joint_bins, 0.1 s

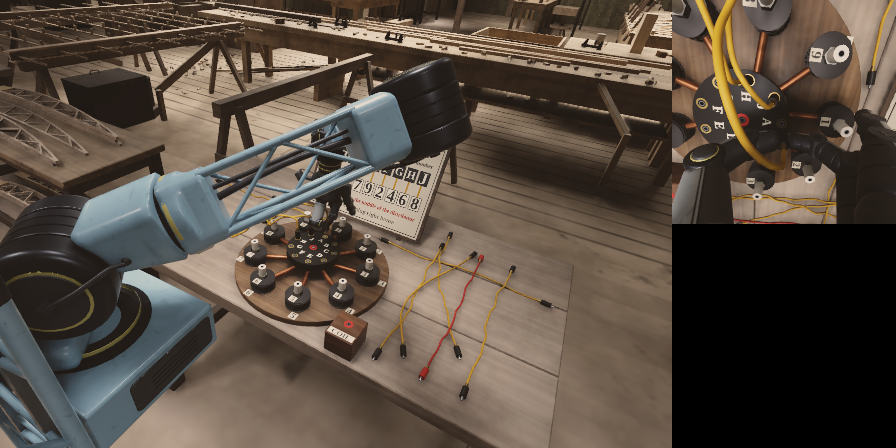R joints 47 69 66 105 106 -63 -130, 713 -30 974, 0 0 -100, 100 -1 0, 7, tips 0 -17 157, 30 100 175, 0 13 160, -30 108 170. Torso joints 644. Base. Camera -124 -454 1621, 75 35 -56, 46 -88 6

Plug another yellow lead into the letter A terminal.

128 128 128 129 127 130 129 0 128 128 128 128 128 128 128 128 128 128 128 128 128 128 128 128
